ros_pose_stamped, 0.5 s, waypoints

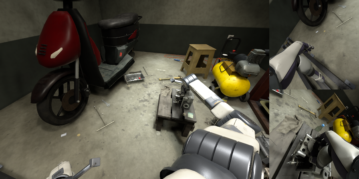R 353 -812 339, -2 -9 -100, 41 -91 8, 5, tips 18 32 106, 18 61 108, 7 43 67, -10 40 59, -22 39 54. L 382 11 347, 0 0 -100, -100 0 0, 96, tips 15 12 123, 21 -106 124, 4 -106 125, -13 -107 122, -28 -104 102. Base. Camera 113 -61 887, 58 -56 -59, -69 -72 0
right_pose: {position: {x: 0.3527, y: -0.8116, z: 0.3393}, orientation: {x: 0.976, y: 0.211, z: -0.017, w: 0.042}}
right_gripper: {position: 0.0052}
right_thumb: {thumb_x: 0.0175, thumb_y: 0.0318, thumb_z: 0.1065}
right_index: {index_x: 0.0183, index_y: 0.0605, index_z: 0.1079}
right_middle: {middle_x: 0.0068, middle_y: 0.0433, middle_z: 0.0673}
right_ring: {ring_x: -0.0095, ring_y: 0.0403, ring_z: 0.0591}
right_little: {little_x: -0.0218, little_y: 0.0392, little_z: 0.0539}
left_pose: {position: {x: 0.3817, y: 0.0111, z: 0.3469}, orientation: {x: 0.707, y: -0.707, z: 0.000, w: 0.000}}
left_gripper: {position: 0.0960}
left_thumb: {thumb_x: 0.0151, thumb_y: 0.0120, thumb_z: 0.1231}
left_index: {index_x: 0.0211, index_y: -0.1057, index_z: 0.1242}
left_middle: {middle_x: 0.0040, middle_y: -0.1062, middle_z: 0.1253}
left_ring: {ring_x: -0.0126, ring_y: -0.1069, ring_z: 0.1215}
left_little: {little_x: -0.0282, little_y: -0.1044, little_z: 0.1022}
base: {forward: 0.0000, left: 0.0000, turn_left: 0.000}

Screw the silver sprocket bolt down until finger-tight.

right_pose: {position: {x: 0.3527, y: -0.8116, z: 0.3384}, orientation: {x: 0.977, y: 0.210, z: -0.016, w: 0.042}}
right_gripper: {position: 0.0000}
right_thumb: {thumb_x: 0.0174, thumb_y: 0.0348, thumb_z: 0.1067}
right_index: {index_x: 0.0193, index_y: 0.0533, index_z: 0.1082}
right_middle: {middle_x: 0.0058, middle_y: 0.0436, middle_z: 0.0747}
right_ring: {ring_x: -0.0095, ring_y: 0.0399, ring_z: 0.0653}
right_little: {little_x: -0.0207, little_y: 0.0392, little_z: 0.0593}
base: {forward: 0.0000, left: 0.0001, turn_left: 0.000}
